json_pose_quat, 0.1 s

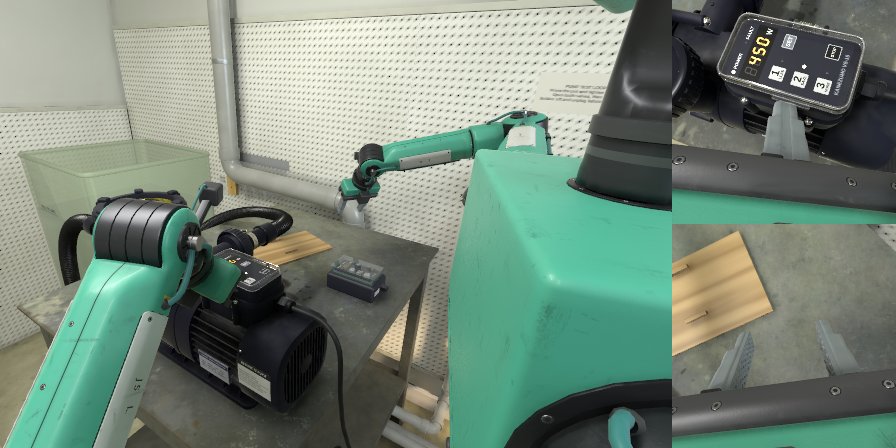R 424 -685 170, 34 -40 -85, -75 -66 1, 60. L 481 -85 234, 15 -67 -73, -97 4 -23, 0. Base. Camera 197 288 534, 25 -89 -39, -96 -29 5
{"right": {"position": [0.424, -0.685, 0.170], "rotation": [0.117, 0.876, -0.398, 0.247], "gripper": 0.060}, "left": {"position": [0.481, -0.085, 0.234], "rotation": [0.177, 0.614, -0.699, 0.322], "gripper": 0.000}, "base": [0.000, 0.000, 0.000]}

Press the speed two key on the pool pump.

{"left": {"position": [0.481, -0.083, 0.233], "gripper": 0.001}}
